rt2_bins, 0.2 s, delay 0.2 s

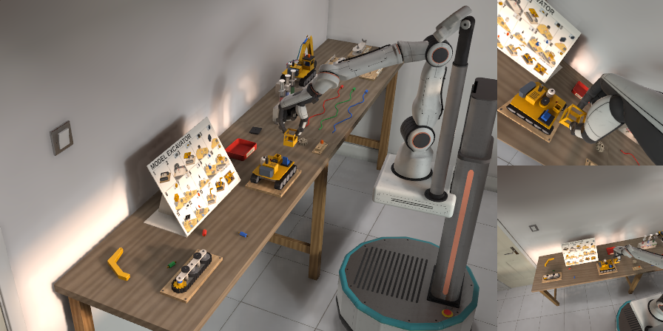R 544 169 194, 1 0 -100, 100 -3 1, 22, tips 21 36 176, 21 94 178, 9 64 89, -14 60 79, -31 59 72. Base. Camera -135 2365 1447, 31 -79 -53, -93 -37 0

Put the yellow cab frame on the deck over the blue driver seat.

0 127 139 118 128 128 125 243 128 128 128 128 128 128 128 128 128 128 128 128 128 128 128 128 128 128
